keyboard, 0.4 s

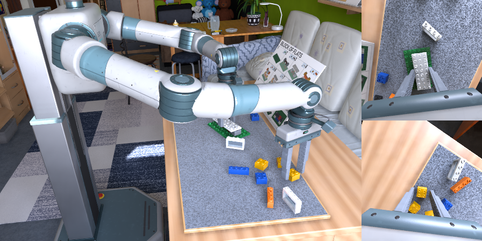R 307 594 752, -1 100 0, -90 0 -44, 52. L 146 576 1065, 0 100 0, -88 0 -47, 47. Base. Camera 630, -3 47 88, 100 6 0

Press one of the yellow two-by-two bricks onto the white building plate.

R> f1 w1 L> a1 f1 x10
